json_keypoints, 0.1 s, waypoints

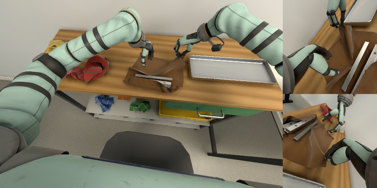R 561 -110 917, 0 3 -100, 20 98 3, 0, tips 13 35 102, 17 46 104, 3 45 103. L 510 41 914, -25 -8 -97, -90 39 20, 47, tips 13 -9 105, 18 -69 105, 3 -69 105. Base. Head 8 55. Camera 146 10 1313, 43 8 -90, 14 -99 -2
{"right": {"points": [560.4, -113.8, 1037.3, 558.6, -120.1, 917.0, 562.6, -100.5, 917.6], "thumb": [12.6, 35.0, 102.4], "index": [17.0, 46.0, 104.4], "middle": [3.3, 45.3, 103.5]}, "left": {"points": [539.8, 50.0, 1030.3, 480.1, 53.8, 921.1, 539.9, 27.5, 907.8], "thumb": [12.5, -9.5, 104.9], "index": [17.8, -68.8, 105.1], "middle": [3.2, -68.6, 105.4]}, "base": [0.0, 0.0, 0.000], "head": [0.138, 0.960]}

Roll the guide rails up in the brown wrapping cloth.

{"right": {"points": [560.5, -113.4, 1037.4, 558.1, -120.2, 917.2, 562.4, -100.4, 917.7], "thumb": [13.8, 40.6, 99.8], "index": [17.3, 40.7, 102.1], "middle": [3.4, 45.1, 103.4]}, "left": {"points": [545.0, 51.4, 1030.2, 494.8, 62.6, 917.3, 547.7, 29.6, 908.1], "thumb": [12.6, -12.5, 103.9], "index": [17.8, -66.8, 105.1], "middle": [3.2, -66.6, 104.4]}, "base": [-0.6, 0.3, 0.000], "head": [0.141, 0.960]}
